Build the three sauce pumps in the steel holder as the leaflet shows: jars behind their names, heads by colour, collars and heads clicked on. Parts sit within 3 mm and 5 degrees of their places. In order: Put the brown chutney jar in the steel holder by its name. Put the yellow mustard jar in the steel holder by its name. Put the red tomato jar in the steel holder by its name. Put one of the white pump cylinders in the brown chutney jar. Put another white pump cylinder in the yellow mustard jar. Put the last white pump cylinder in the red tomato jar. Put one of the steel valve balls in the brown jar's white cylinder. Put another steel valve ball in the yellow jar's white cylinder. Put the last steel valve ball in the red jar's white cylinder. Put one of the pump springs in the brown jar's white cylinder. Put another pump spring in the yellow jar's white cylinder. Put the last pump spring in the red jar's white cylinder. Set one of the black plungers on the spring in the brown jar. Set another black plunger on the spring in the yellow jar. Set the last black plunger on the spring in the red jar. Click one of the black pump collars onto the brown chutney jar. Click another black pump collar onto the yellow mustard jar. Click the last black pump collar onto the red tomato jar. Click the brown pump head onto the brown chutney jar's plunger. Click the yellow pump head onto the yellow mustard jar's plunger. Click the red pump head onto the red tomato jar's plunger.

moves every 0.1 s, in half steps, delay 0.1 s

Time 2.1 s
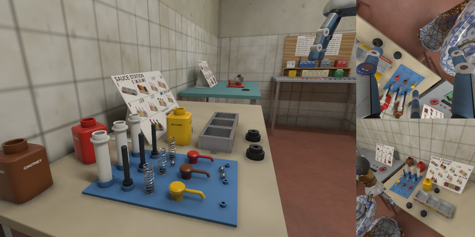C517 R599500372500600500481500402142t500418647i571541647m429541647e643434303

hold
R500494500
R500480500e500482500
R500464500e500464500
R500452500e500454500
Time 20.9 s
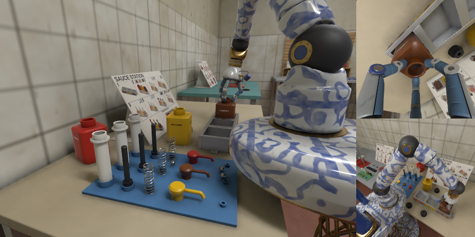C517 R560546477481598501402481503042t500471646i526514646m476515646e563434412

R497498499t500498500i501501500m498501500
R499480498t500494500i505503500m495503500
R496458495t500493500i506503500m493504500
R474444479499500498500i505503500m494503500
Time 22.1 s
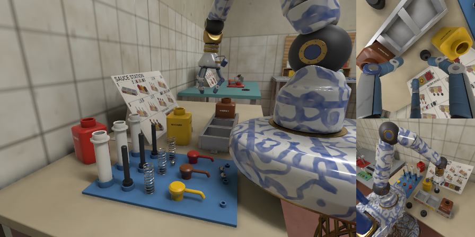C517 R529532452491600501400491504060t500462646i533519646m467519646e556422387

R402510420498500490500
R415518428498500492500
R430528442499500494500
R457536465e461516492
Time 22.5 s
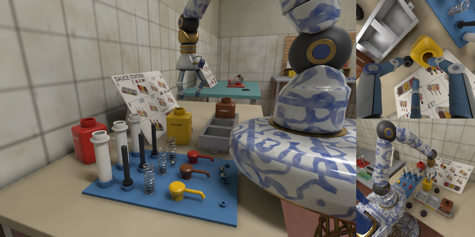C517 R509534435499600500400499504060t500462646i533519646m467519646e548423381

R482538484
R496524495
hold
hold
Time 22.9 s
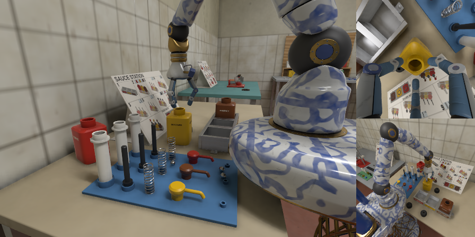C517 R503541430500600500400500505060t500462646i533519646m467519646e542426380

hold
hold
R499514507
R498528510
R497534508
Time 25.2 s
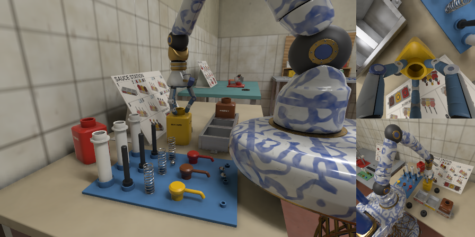C517 R503548432500600500400500505040t500472646i524515646m476514646e538429383

R500494500t500513495
R501484502
R503468501
R511446504
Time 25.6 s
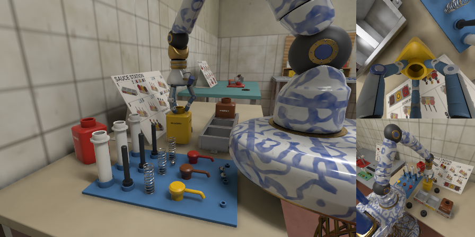C517 R503546432500600500400500505039t500473646i524515646m476514646e539428383

R524424509500502500500
R546418518500504500500
R570428526500506500500
R591446534499506498500
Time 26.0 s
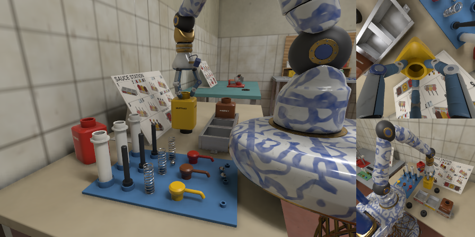C517 R510531434500600500400500507039t500473646i524515646m476514646e548423379

R606464541499508498500
R609478543499508498500
R611490542499508498500
R605502539499508498500
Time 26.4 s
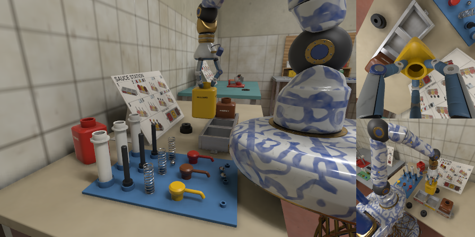C517 R532524443500600500401500512039t500473646i524515646m476514646e559419378

R591518534499508498500
R565530525
R534534515
R512528506502502499500
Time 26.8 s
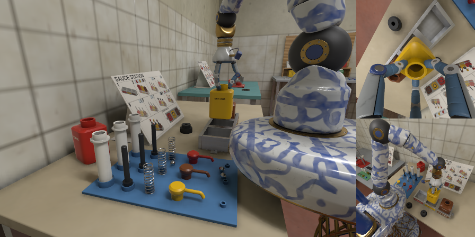C517 R549528449500600499401500516039t500473646i524515646m476514646e562419382

R501514502
hold
hold
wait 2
R502510499500498500500
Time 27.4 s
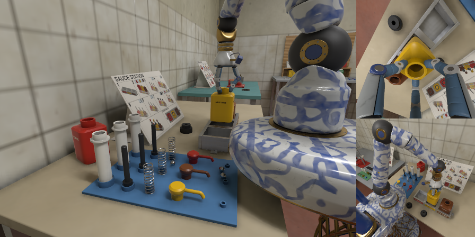C517 R549531449500600500401500517039t500473646i524515646m476514646e561420384

R504522500500494500500
R504528500
R502530499
R500542500
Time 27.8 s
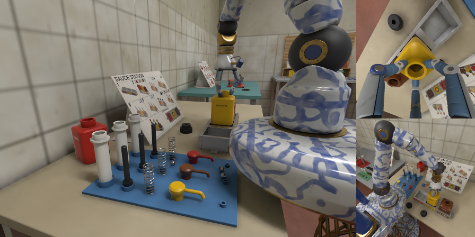C517 R550535449500600500401500515039t500473646i524515646m476514646e559421386

R498554501
R498552501
R500538500
R502518499
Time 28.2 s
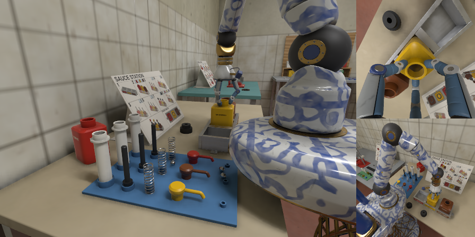C517 R550545449500600500401500515039t500473646i524515646m476514646e555424392

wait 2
Rt500509497i488492495m512493495
Rt500503499i496497499m504498499
Rt500499500i501500500m499500500
R499502498t500499500i501501500m499501500
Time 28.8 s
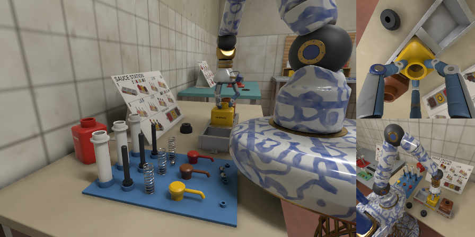C517 R550547449500600500401500515040t500472646i525515646m476514646e555425393

Rt500498500i501501500m499501500
R500496500t500498500i502501500m498501500
R500478500t500494500i505503500m495503500
R496458495t500492500i506503500m493504500
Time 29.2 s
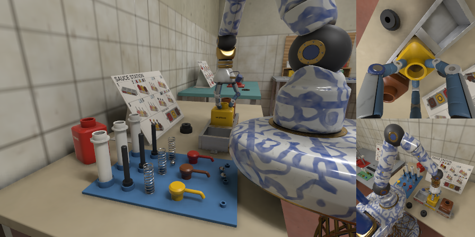C517 R550547449500600500401500515045t500470646i527516646m474515646e555425393

R468452475
R436456455i503501500
R414466439
R404476433
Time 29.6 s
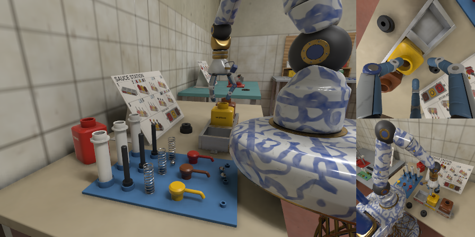C517 R541537443500600500401500515059t500462646i532519647m467519646e557421385

R398484429
R395488428e477498466
R390490431
R384492433
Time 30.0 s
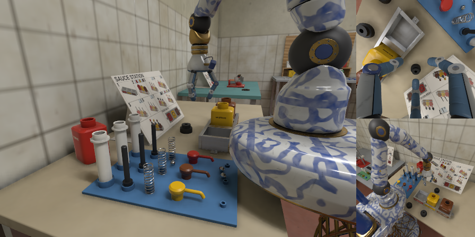C517 R519534428501600501401501515060t500462646i532519647m467519646e555419376

R380494438498502501500
R376496439
R371496444
R370496451
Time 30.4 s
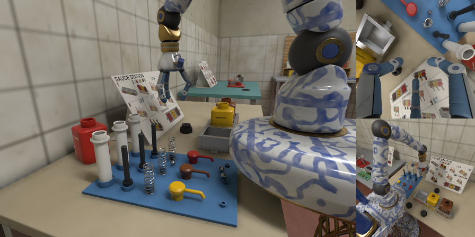C517 R493533415501600500401501516060t500462646i532519647m467519646e545422372

R370498455
R370500460
R372500468
R372502472502502504500
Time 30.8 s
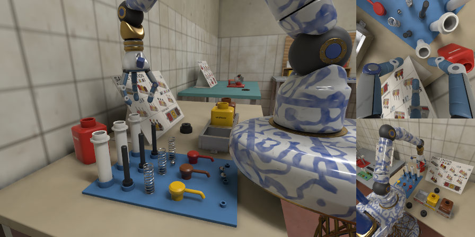C517 R466532406502600500401502516060t500462646i532519647m467519646e530430370

R373506476
R379510478
R388518484499500503500
R404526488
